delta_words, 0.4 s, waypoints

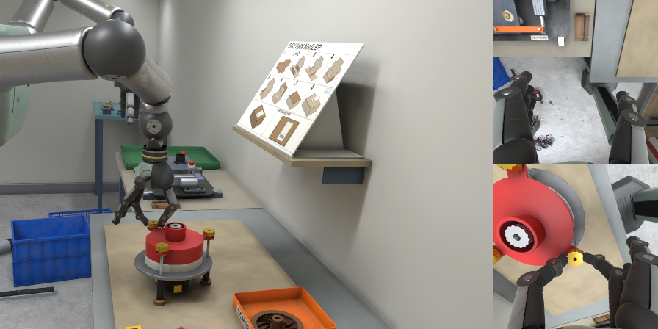R -192 418 1095, 1 100 0, -99 1 11, 19, tips 0 -20 144, 23 82 143, 0 17 146, -23 85 142. L -376 260 1629, 0 100 0, 24 0 -97, 126, tips 0 76 145, 23 -74 147, 0 -74 147, -23 -74 147. Base. Camera 572, 2 23 97, 100 -8 0

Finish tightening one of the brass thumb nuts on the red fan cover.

R left 1 up 1 cw 26 close 15t500525489i500496502m500466481r500496502 L right 0 tipaway 0 B500500500
